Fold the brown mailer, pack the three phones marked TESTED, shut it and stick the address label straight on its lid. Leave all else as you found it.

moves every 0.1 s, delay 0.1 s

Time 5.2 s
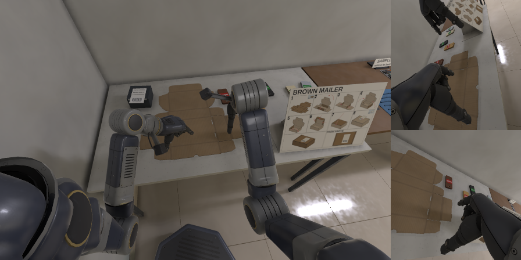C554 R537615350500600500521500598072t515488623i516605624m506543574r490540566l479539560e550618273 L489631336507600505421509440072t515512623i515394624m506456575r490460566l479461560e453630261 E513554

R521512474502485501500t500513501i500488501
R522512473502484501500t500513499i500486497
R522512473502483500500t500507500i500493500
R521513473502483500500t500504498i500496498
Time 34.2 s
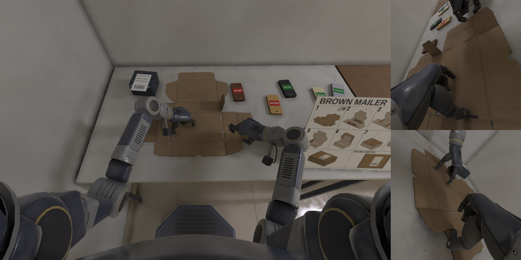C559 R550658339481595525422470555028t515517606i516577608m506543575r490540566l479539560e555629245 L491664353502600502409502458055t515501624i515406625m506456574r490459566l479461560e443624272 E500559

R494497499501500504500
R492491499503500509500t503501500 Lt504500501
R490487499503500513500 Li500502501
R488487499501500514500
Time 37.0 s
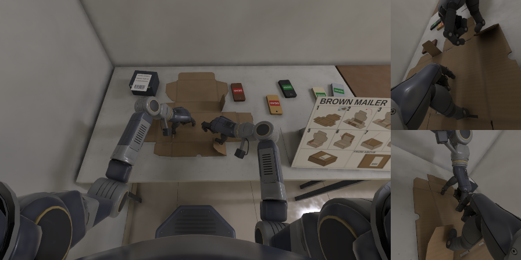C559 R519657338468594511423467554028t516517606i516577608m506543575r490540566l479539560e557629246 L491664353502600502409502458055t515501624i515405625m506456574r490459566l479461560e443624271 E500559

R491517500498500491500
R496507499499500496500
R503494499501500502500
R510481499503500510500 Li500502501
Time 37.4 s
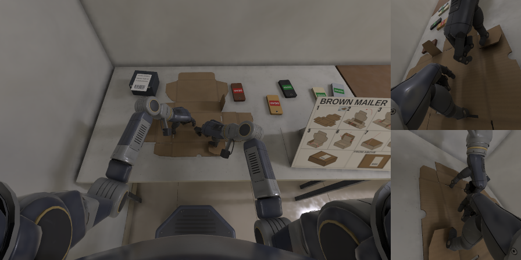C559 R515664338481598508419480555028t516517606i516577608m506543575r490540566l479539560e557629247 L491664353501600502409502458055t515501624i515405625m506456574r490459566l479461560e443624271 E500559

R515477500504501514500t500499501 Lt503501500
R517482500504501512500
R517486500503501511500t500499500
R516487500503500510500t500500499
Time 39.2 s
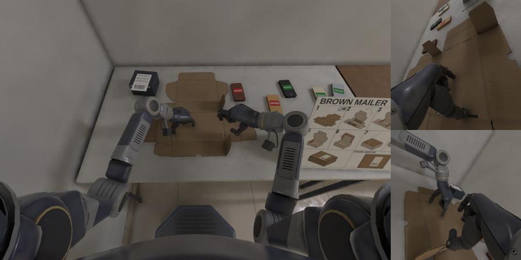C559 R533635338456588516428455553029t516517607i516578609m506543575r490540566l479539560e557629251 L491664353502600502409503458055t515501624i515405626m506456574r490459566l479461560e443624271 E500559

Rt497475512i500523509
Rt499481504
Rt499489499i501505499
hold
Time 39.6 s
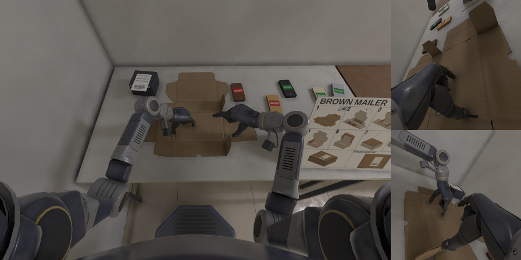C559 R533635338456588516428455553067t515492624i515604624m506543575r490540566l479539560e557629251 L491664353502600502409503458055t515501624i515405626m506456574r490459566l479461560e443624271 E500559

Li501502500
hold
hold
Li500502500
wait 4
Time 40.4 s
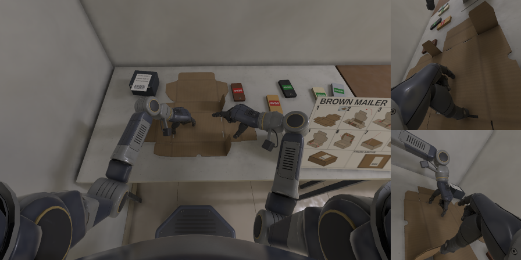C559 R533635338456588516428455553071t515488623i515605624m506543575r490540566l479539560e557629251 L491664353501600502409502458055t515501624i515405625m506456574r490459566l479461560e443624271 E500559

hold
hold
Lt504501501
Li501503501
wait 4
Lt503501499i500502501
hold
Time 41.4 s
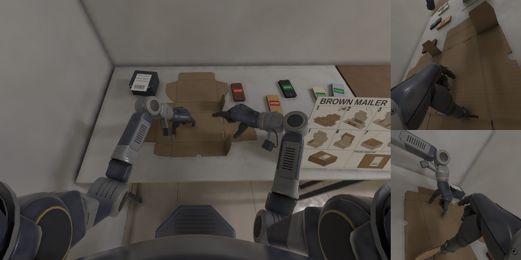C559 R533635338456588516429455553071t515488623i515605624m506543575r490540566l479539560e557629251 L491664353501600502409502458055t515501625i515406625m506456574r490459566l479461560e443624272 E500559

hold
hold
hold
hold
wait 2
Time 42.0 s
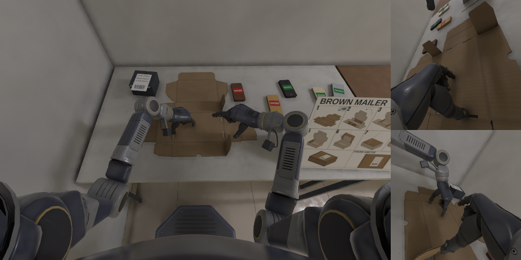C559 R533635338456588516428455553071t515488623i515605624m506543575r490540566l479539560e557629251 L491664353502600502409503458055t515501624i515406626m506456574r490459566l479461560e443624271 E500559

hold
hold
Li500502500
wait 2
R500494500t499506502i500495502 L499502496t502496501i500503500
R500488500t499510502i500489502 L499494496t501492497i500509493
R500486499t500509501 L500480498t501488490i501512489
R499486498i500495500 L500465499t500487484i501512483
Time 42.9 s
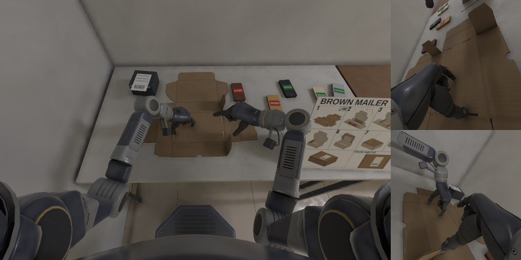C559 R533632338456588515429455553060t515495625i515597626m506543575r490540566l479539560e557629251 L491662351501600500409501458045t516495623i515413622m506456574r490459566l479461560e443624271 E500559

R500486498i500501500 L499455499501498500500t500491486i501506490
R499488501500500499500t500509501i500491501m500500499r500500499l500500499 L496452502503497501500t500497492i501503494
R492496510499498495500t500501500i500499500m500500499r500500501l500499500 L488458512503496501500t498498497i500502498
R484504520498496491500m499500500r500500501 L479467524503496501500t500499499
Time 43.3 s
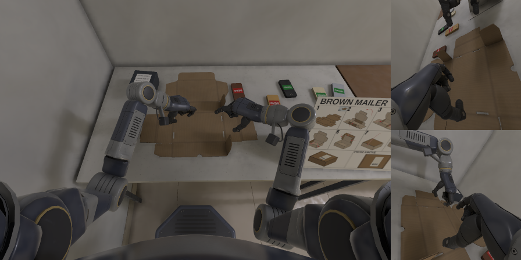C559 R533627339457589515428456553050t515502625i515591626m506543574r490540566l479539559e557628254 L490643353500600504411502455030t516484608i516422609m506456574r490459566l479461560e442622275 E500559

R479511527497495488500i500505499m500500501 L472481533503496501500e488486523
R477515529497494486500 L468493537504496500500e487486520
R480522525497494486500l500501500 L466499537504496500500
R484528519497495486500 L466500537504496501500
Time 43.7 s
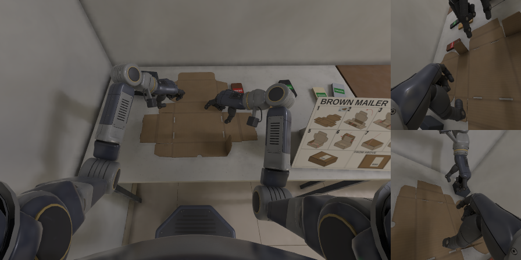C559 R524633350474596508417474548055t515499624i515595625m506543575r490540567l478538560e558626267 L477636368499600509414504449028t516483607i516424608m506456574r490459566l479461560e438617283 E500559

R490534511497494485500 L467503537504496501500
R494538505497494486500 L469509535504496501500
R497540501498496489500r500500499 L477524526504496501500
R499538499499498493500 L485538516505496501500
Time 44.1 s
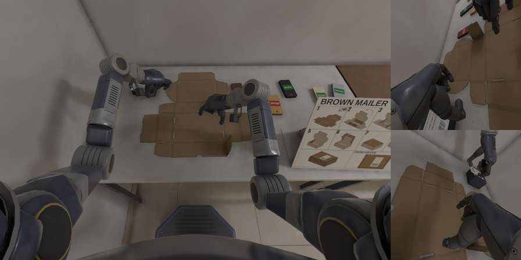C559 R521649355494600501409495542055t515499624i515595625m506543575r490540567l478539560e557623274 L463640384497599514417505444028t516483607i516424608m506456574r490459566l479461560e435611291 E500559

R500533498500499497500 L493546507504497501500
R501528499 L499546501503498501500
R501521499 L502539498
R501514499 L501529498
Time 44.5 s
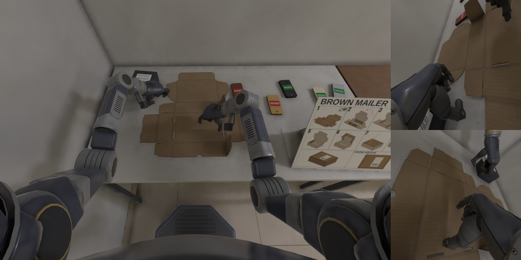C559 R521663355499600500408499540055t515499624i515595625m506543575r490540566l478539560e557624273 L460659388496598518419507441028t516483607i516424608m506456574r490459566l479461560e436612289 E500559

R500509499 L501516498
R501511498t499501500
hold
R502511498t499503501
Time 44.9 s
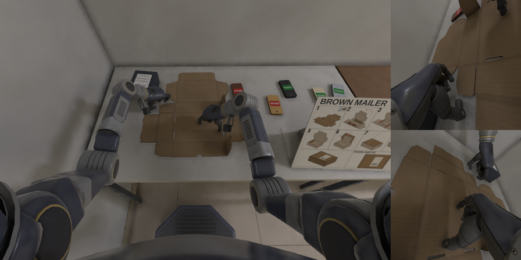C559 R521664356500600501409499541057t516497624i515594625m506543575r490540566l478539560e557624273 L461665388496598518419507441028t516483607i516424608m506456574r490459566l479461560e438613290 E500559

hold
Rt498504501
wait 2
Rt497505500 L500500501
L501500502
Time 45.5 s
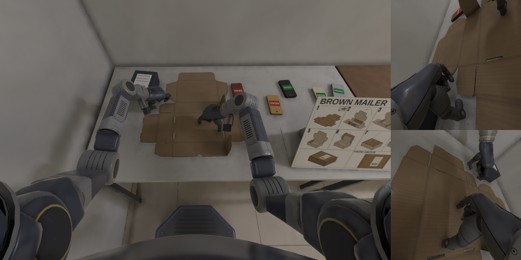C559 R521664356500600501409499541057t516497624i515594625m506543575r490540566l478539560e557624274 L461665388496598518419507441028t516483607i516424608m506456574r490459566l479461560e438613290 E500559

hold
Rt497506501
Rt496506501
Rt496507501
L501504499
L502509498500499500500
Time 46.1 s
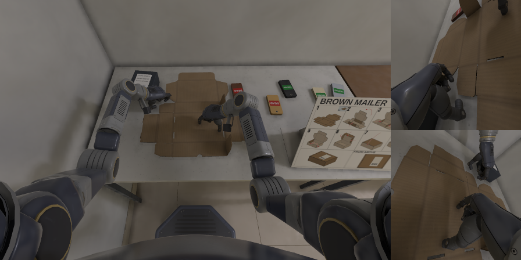C559 R521664356500600501409499541057t516497624i515595625m506543575r490540566l478539560e557624274 L461665389496598518419507441028t516483607i516424608m506456574r490459566l479461560e438613290 E500559

Rt496507501 L503511498
Rt496508501 L503508500
Rt495508501 L504503501
L506503500
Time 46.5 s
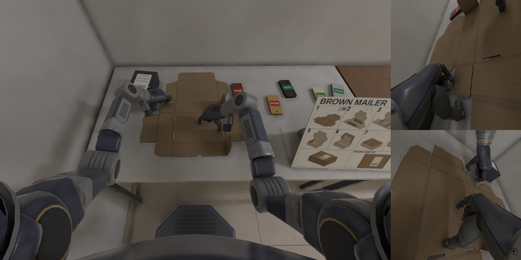C559 R521664356500600501409500541056t516498624i515595625m506543575r490540566l478539560e557624274 L461668388495598518420507441028t516483607i516424607m506456574r490459566l479461560e439614290 E500559

Rt495508501 L507503500
L506503499i500499500
L505501499
Rt495509500 L503499499500500499500t501499499
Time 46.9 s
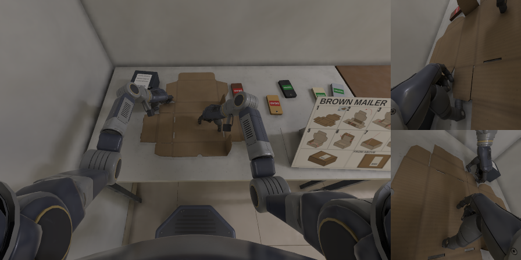C559 R521664356500600500409500541056t516498625i515595625m506543575r490540566l478539560e557624274 L463668389495598519420507441028t515483607i516424607m506456574r490459566l479461560e439614290 E500559

L503496500501500498500
Ri500500501 L503492500501500496500t502499499
L504488499502500494500t502499499
Rt495510501 L504487499503500491500t503499499
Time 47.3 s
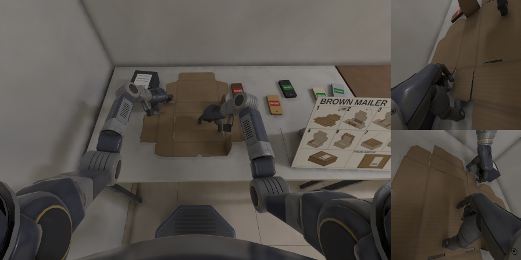C559 R521664356500600500409499541056t516498624i515595625m506543575r490540566l478539560e557624274 L464667388498598519420510441028t515483607i516423607m506456574r490459566l479461560e439614289 E500559

L506485499503500489500
Rt498510501i500497500m500500499l501500499 L508483499504500487500
Rt500517501i501488501m500500497r500500498l501500498 L508486499504500489500t504499499
Rt500527500i501478501r500500497l501500497
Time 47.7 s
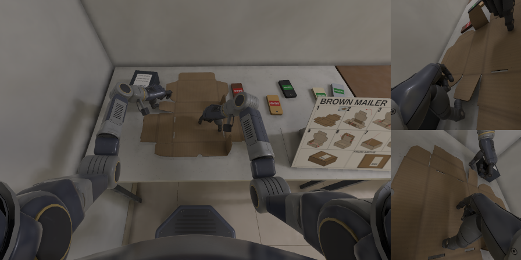C559 R521664356499600501409499541056t515498624i515594626m506543575r490540566l478539560e558624274 L465660388513596525423526442028t514483606i516423607m506456574r490459566l479461560e439616287 E500559

Rt500530500i501475501m500500497r500500497 L504499500500500498500
Rt500526500i501479500m500500497r500500497l501500497
R502513496t500514500i501489500m500500497r500500497
Rt500505500i501497499m500500497r500500497l500500498
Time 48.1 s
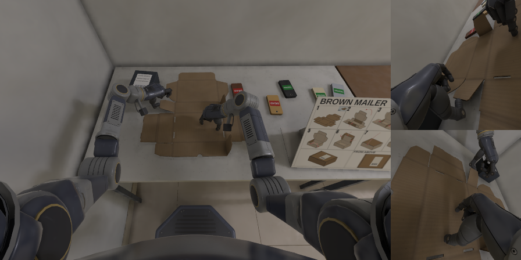C559 R521663357499600501409499541039t515509625i515582627m506544571r490540562l479539556e557624274 L466658388518595526425531442027t516482606i516423607m506456574r490459566l479461560e439616286 E500559

Rt500497500i501504499m500500497r500500497l500500498 L505497500501500497500t502500500
Rt500495500i501507499m500500497l500500498 L507491500503500492500
Rt499493500i500508500r500501499l500501499 L510487501503500488500
Rt500492500i500508500r499502500 L512486501502500486500t502500500
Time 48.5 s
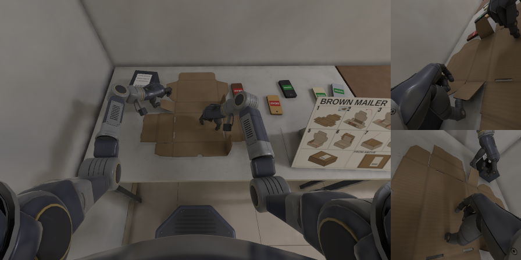C559 R521663357500600501409499541036t516511625i515582626m506544567r490540559l479540554e558624274 L467656388523593528426536443028t517482606i516423607m506456574r490459566l479461560e439616286 E500559

Rt500491500i500507500m500500501r499502501l500500501 L506491500501500493500t501500500
Rm500500503r500501502l500500502 L493500499499500505500
Rt500490499i500503499m500499507r500498504l501498504 L484515500498500512500
Rt499486499i499504499m500500506r500497504 L482533500497500512500
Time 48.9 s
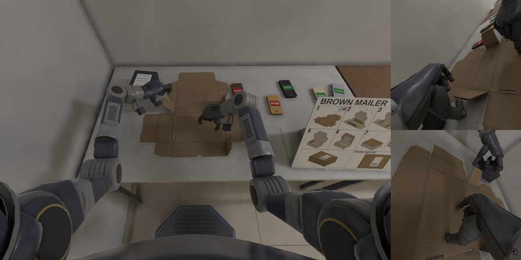C559 R521664357500600501409500541042t516510625i515591626m506544567r490541560l478540554e557624274 L468653388530591529429542443028t518483606i516423607m506456574r490459566l479461560e439617285 E500559

Rt499484499i499505499m500500505r500498503l501499503 L490536500497500509500t499500500
Rt500482499r500500502l500500502 L502521500t498500500
Rt500481498i501501500 L509505500
Rt500480497r500501501l500500501 L510496499
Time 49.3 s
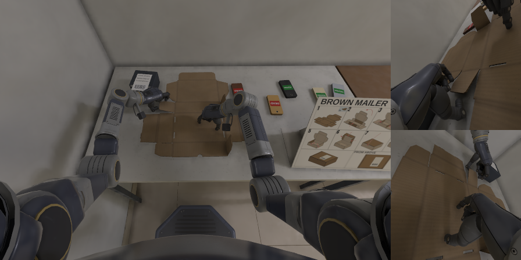C559 R521664356501600501409500541046t515508625i514595625m506543574r490539564l479539558e558624274 L463665388519595526425531442028t517483606i516423607m506456574r490459566l479461560e439615287 E500559

Rt500483497r500501501 L509488499501500498500
Rt500492499i500498501r500501501 L508481499502500494500
Rt500499500i500496501 L508477500503500489500
Rt500502500 L510476500503500486500
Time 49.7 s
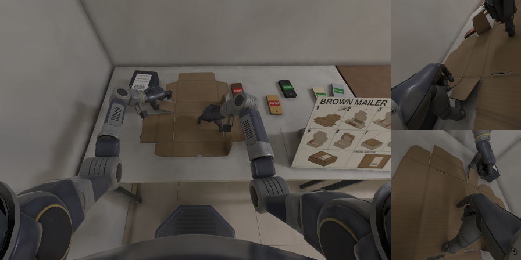C559 R521664356499600501409499541066t515489623i515598625m506543574r490540565l479539559e557624273 L466661388522594527426534443028t516483606i516423607m506456574r490459566l479461560e439616286 E500559

Rt500505501i500495501 L515477500501501487500
Rt501507501 L520481501497502491500e499496506
Rt501509502i501494501 L524486502495504494500
Rt501510502i501493501 L526493502494505495500
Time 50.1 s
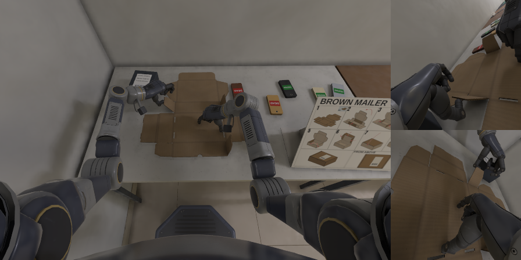C559 R521664356499600501409498541066t514489623i514598625m506543574r490540566l479539559e557624273 L473651388539588527432547444028t516483607i516423607m506456574r490459566l479461560e440616286 E500559

Rt501512502 L528499501494504496500
Rt501513502i501491502 L529503501
Rt501515502i501490502 L530507501498501501500
Rt501516502 L529511501497500506500
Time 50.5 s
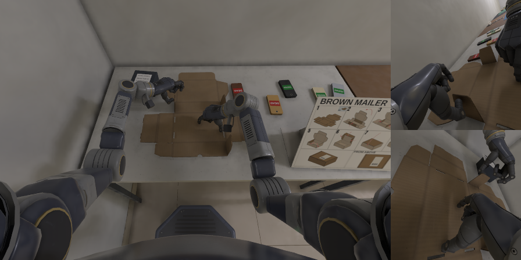C559 R521664356499600501409499541064t515491623i515599625m506543574r490540566l479539559e557624273 L485650389545587519432547444028t516483606i516423607m506456574r490459566l479461560e443613291 E500559

Rt501516501i501489501 L527516501496500512500
Rt501516501i500488501 L526521501496501515500t501500500
Rt501516501 L522523501496501515500
Ri500490501 L515523500496500513500
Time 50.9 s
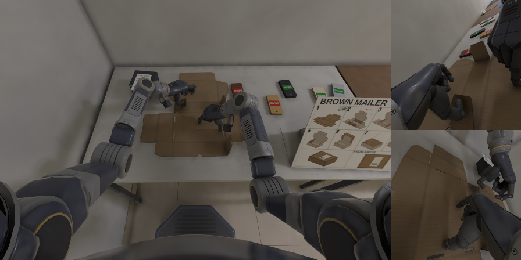C559 R521664356500600501409499541057t515497624i515596625m506543574r490540566l479539559e557624274 L497657389531594513425533442028t516483606i516423607m506456574r490459566l479461560e447611295 E500559

L508517500497500509500
L503508500
L501502500500500501500
L500500500
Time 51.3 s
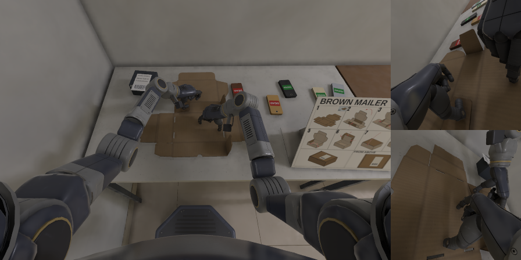C559 R521664356500600501409499540053t514500624i515593625m506543574r490540566l479539559e557624274 L501664389518598508421520442028t517483606i516423607m506456574r490459566l479461560e451608298 E500559

Ri501493501
R500500500500500500500
Rt502510501i500494501 Lt499501500
Rt501502501i500496501
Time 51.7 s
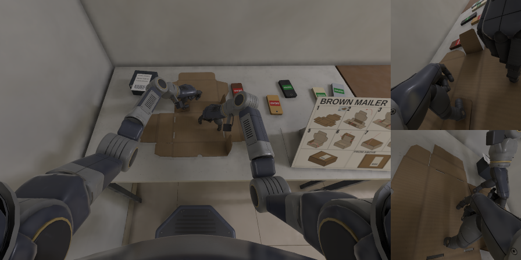C559 R521663356501600501409500540046t515506624i515591626m506543574r490540566l479539559e557624274 L501664389518598509421520442028t517483606i516423607m506456574r490459566l479461560e451608298 E500559

Rt500494500i499500501
Rt500492500i500501500
Rt500490500i500503500
Rt500494499i500504499
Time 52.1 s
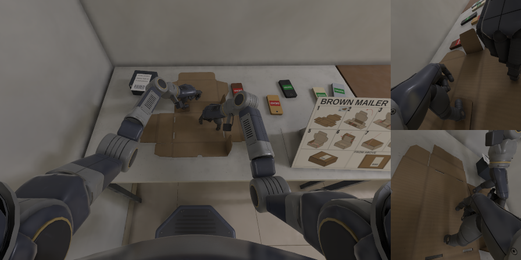C559 R521663356500600501409499540046t515504625i515588627m506543574r490540566l479539559e557624273 L501664389518598509421520441028t516483607i516423607m506456574r490459566l479461560e451608298 E500559

R501505497i500504499 L497493498501500496500
R501511495499500501500i500505499 L490481497503500490500t500499500
R501514494i500505499 L484476497504499487500
L483481498504499488500
